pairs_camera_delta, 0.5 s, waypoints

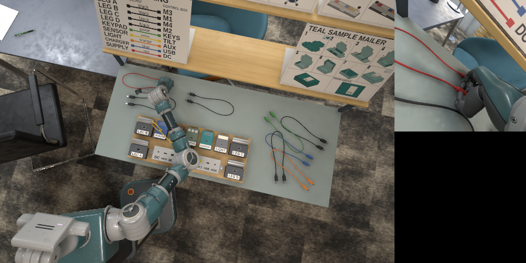R -177 -230 1351, 1 17 99, 15 -97 17, 0, tips 17 35 106, 19 56 108, 7 44 69, -10 40 61, -21 39 56. Base. Camera 2155, -1 -16 -99

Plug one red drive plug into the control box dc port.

position x=+0 y=+1 z=-11 rotation rx=+0.4 ry=-0.1 rz=-2.9 thumb thumb_x=+2 thumb_y=+10 thumb_z=-5 index index_x=+2 index_y=-11 index_z=-6 middle middle_x=+0 middle_y=+0 middle_z=-4 ring ring_x=+0 ring_y=+0 ring_z=-3 little little_x=+0 little_y=+1 little_z=-3 | base forward=+0 left=+0 turn_left=+0.0
